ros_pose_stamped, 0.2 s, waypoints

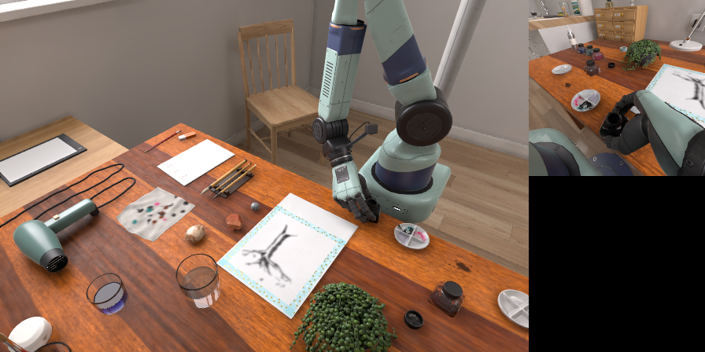R 183 -20 22, -20 58 -79, 95 32 0, 41, tips 15 18 124, 23 75 125, 7 74 125, -10 40 60, -21 40 55. Camera 776 118 601, -59 -49 -64, -62 79 -3
pose: {position: {x: 0.1826, y: -0.0203, z: 0.0216}, orientation: {x: -0.550, y: -0.769, z: -0.190, w: 0.266}}
gripper: {position: 0.0409}
thumb: {thumb_x: 0.0151, thumb_y: 0.0182, thumb_z: 0.1243}
index: {index_x: 0.0233, index_y: 0.0746, index_z: 0.1252}
middle: {middle_x: 0.0068, middle_y: 0.0736, middle_z: 0.1252}
ring: {ring_x: -0.0098, ring_y: 0.0400, ring_z: 0.0604}
little: {little_x: -0.0210, little_y: 0.0397, little_z: 0.0547}

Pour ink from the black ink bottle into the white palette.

pose: {position: {x: 0.1831, y: -0.0204, z: 0.0241}, orientation: {x: -0.550, y: -0.769, z: -0.190, w: 0.266}}
gripper: {position: 0.0260}
thumb: {thumb_x: 0.0165, thumb_y: 0.0379, thumb_z: 0.1204}
index: {index_x: 0.0225, index_y: 0.0640, index_z: 0.1232}
middle: {middle_x: 0.0062, middle_y: 0.0635, middle_z: 0.1222}
ring: {ring_x: -0.0098, ring_y: 0.0404, ring_z: 0.0578}
little: {little_x: -0.0207, little_y: 0.0396, little_z: 0.0537}
